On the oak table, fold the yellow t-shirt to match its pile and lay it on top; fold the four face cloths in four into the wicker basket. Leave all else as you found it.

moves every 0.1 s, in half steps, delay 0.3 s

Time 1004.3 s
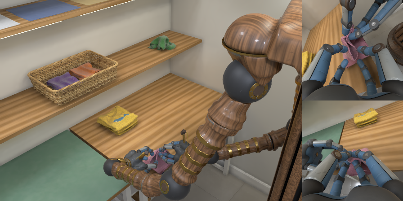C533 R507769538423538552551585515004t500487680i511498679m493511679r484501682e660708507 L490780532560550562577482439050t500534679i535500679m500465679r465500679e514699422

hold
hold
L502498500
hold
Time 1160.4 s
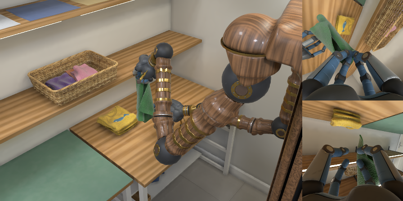C533 R497743594409524533459436435042t500470679i531500679m500531679r471500678e644709509 L480675578460571557410482459001t500510681i512500681m501490681r489503681e510691457

R518498492 L504496504508484486500
R518498490500502502500 L504494504508482486500
R520498490500504502500 L502494504508480486500
R522496488 L504494504510480486500
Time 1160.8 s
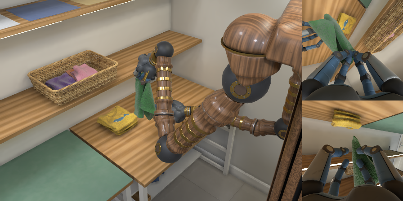C533 R500743592409524535459436435040t500470679i530500679m500530679r471500679e646709507 L480675579460572557415494448001t500510681i512500681m502490681r489503681e511691459

R522496488500502502500 L504494504510482486500
R522496488500502502500 L504494504510482486500
R522494488500504504500 L502494504510480486500
R524496486 L504494504508480486500
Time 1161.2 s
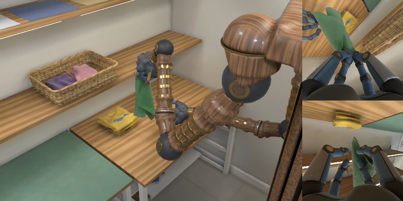C533 R504743590410523536458435436040t500470679i530500679m500530679r471500679e650709503 L481674580460573556424507436001t500510681i512500681m502490681r489503681e512691462

R524496486500504502500 L504494504508480486500
R522492486500504504500 L504494504510480486500
R522492484500504504500 L502496504510480484500
R520490484500504504500 L502496504510480484500
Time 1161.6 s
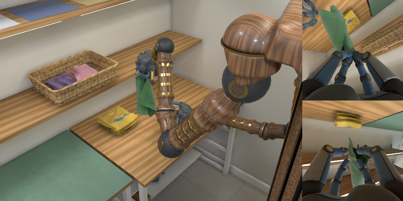C533 R509742588410521538458434437040t500470679i530500679m500530679r471500679e654708499 L481673581460574554435519426001t500510681i512500681m502490681r489503681e513690464

R518490484500504502500 L504494504510482486500
R518488484500504502500 L504494504508482486500
R518484484500504504500 L504494504508482486500
R516484484500504504500 L502494504510482486500
